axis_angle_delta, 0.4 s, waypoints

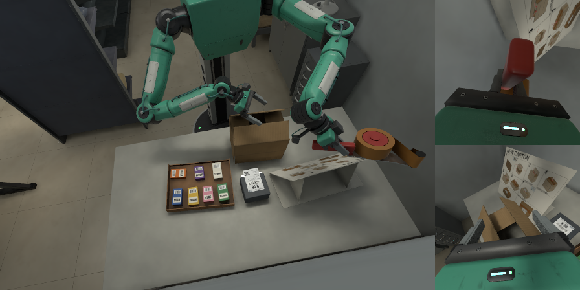R 526 12 310, 50 67 -54, 80 -60 0, 110. L 836 167 389, 56 56 -60, -80 55 -23, 22. Base. Camera 1055 -326 1066, -50 11 -86, 33 94 -7

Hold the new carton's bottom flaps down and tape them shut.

right position: -0.2 0.0 -2.3; rotation: 0.03 0.02 -1.00 1.1
left position: 0.0 0.0 0.1; rotation: 0.95 -0.32 -0.01 0.7; gripper: 0.0
base: 0.0 0.0 0.0
